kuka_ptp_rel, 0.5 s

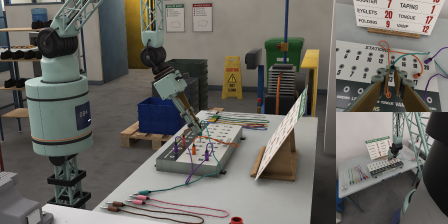R joints 10 45 136 -10 -32 -1, 724 -96 129, 52 0 -86, 0 -100 0, 13. Torso joints 235. Base. Camera 1190 -1620 633, -35 90 -26, 94 35 -4

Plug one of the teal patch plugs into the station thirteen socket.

PTP_REL {A1 -0.13, A2 2.79, A3 -0.34, A4 0.75, A5 -2.40, A6 -0.74}
GRIP(0.0)
